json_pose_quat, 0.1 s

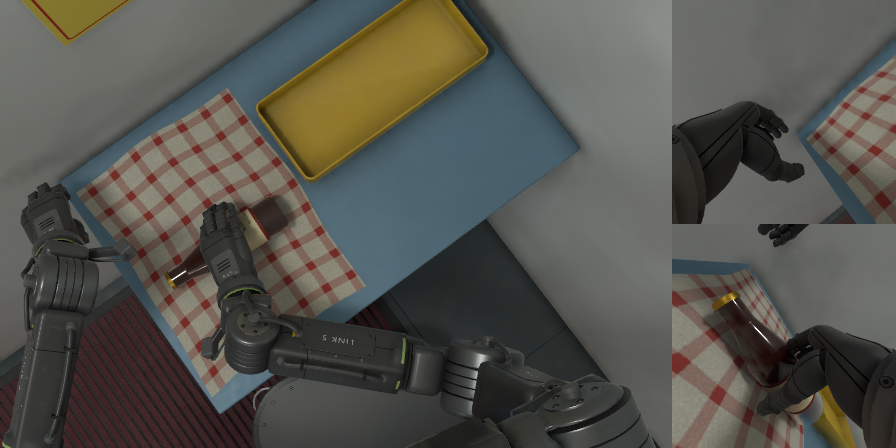R 444 53 29, 32 -26 -91, 94 20 28, 78, tips 13 -6 104, 18 85 105, 3 85 106, -11 85 103, -22 81 89. L 554 236 86, 9 1 -100, -99 -10 -9, 48, tips 13 -9 104, 18 -69 105, 3 -70 105, -10 -70 102, -23 -72 91. Base. Camera 257 -40 1296, 12 -4 -99, -40 -92 -1
{"right": {"position": [0.444, 0.053, 0.029], "rotation": [0.210, 0.634, 0.744, 0.007], "gripper": 0.078, "thumb": [0.013, -0.006, 0.104], "index": [0.018, 0.085, 0.105], "middle": [0.003, 0.085, 0.106], "ring": [-0.011, 0.085, 0.103], "little": [-0.022, 0.081, 0.089]}, "left": {"position": [0.554, 0.236, 0.086], "rotation": [0.033, -0.741, 0.670, -0.031], "gripper": 0.048, "thumb": [0.013, -0.009, 0.104], "index": [0.018, -0.069, 0.105], "middle": [0.003, -0.070, 0.105], "ring": [-0.010, -0.070, 0.102], "little": [-0.023, -0.072, 0.091]}, "base": [0.000, 0.000, 0.000]}

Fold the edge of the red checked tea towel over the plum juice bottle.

{"right": {"position": [0.438, 0.054, 0.056], "rotation": [0.205, 0.637, 0.743, 0.023], "index": [0.017, 0.085, 0.106], "ring": [-0.011, 0.086, 0.102], "little": [-0.023, 0.084, 0.088]}, "left": {"ring": [-0.010, -0.071, 0.102]}}
